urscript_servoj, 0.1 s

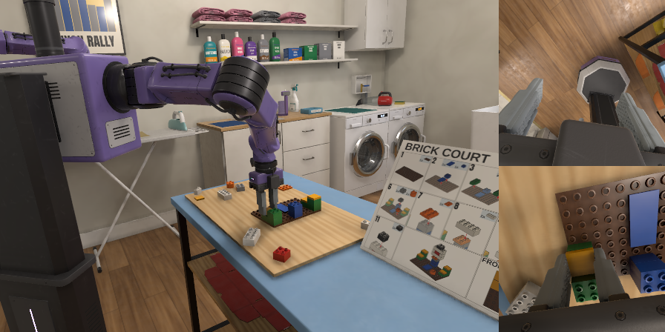R joints 88 118 58 124 50 73 -57, 243 -489 54, 0 0 -100, 73 -69 0, 31. L joints 153 49 37 102 -23 -102 65, 478 294 387, 0 0 -100, 0 -100 0, 94. Torso joints 815. Camera -642 -678 444, 93 25 -27, 24 -97 -6
servoj([1.5393, 2.0679, 1.0045, 2.1611, 0.8670, 1.2726, -0.9908]) # right
rq_move(171) # right
servoj([2.6616, 0.8604, 0.6412, 1.7850, -0.4039, -1.7843, 1.1312]) # left
rq_move(0) # left
set_torso([0.815])

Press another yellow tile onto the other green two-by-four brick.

servoj([1.5438, 2.0601, 0.9876, 2.1471, 0.8743, 1.2573, -0.9904]) # right
rq_move(255) # right
servoj([2.6598, 0.8554, 0.6430, 1.7829, -0.4020, -1.7834, 1.1323]) # left
